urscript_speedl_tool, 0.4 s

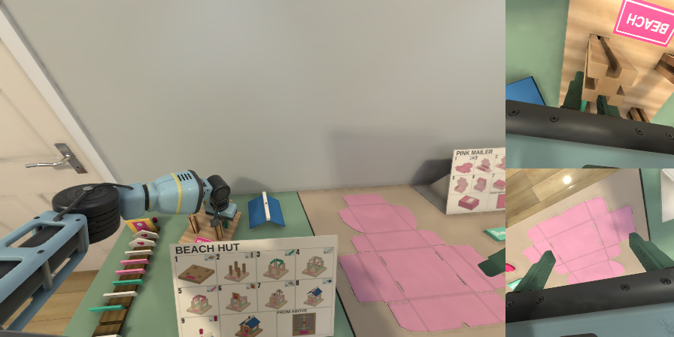R 489 329 123, 1 100 1, -100 1 10, 110. L -120 609 407, 0 100 0, -96 0 28, 20. Base. Head 5 38. Camera 661, 0 62 79, 100 0 0

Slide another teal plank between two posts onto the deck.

speedl(in_tool([0.000, 0.000, 0.000, 0.00, 0.00, 0.00]), a=5) # right
rq_move(0) # right
speedl(in_tool([0.001, 0.002, -0.166, 0.00, 0.00, 0.29]), a=5) # left
rq_move(209) # left
set_base([0.000, 0.000, 0.000])
set_head([0.00, 0.00])
